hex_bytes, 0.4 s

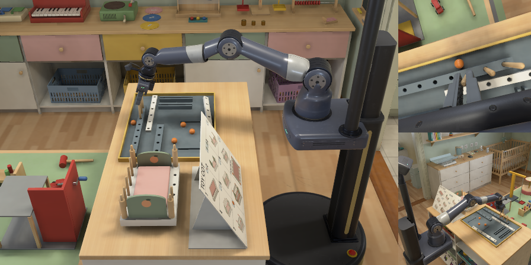R -292 1075 1758, -34 94 0, 1 0 100, 9. Base. Camera 1196, -1 58 81, 100 2 0

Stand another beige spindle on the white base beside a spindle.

7A746D5798D37FA57CFFF800800800
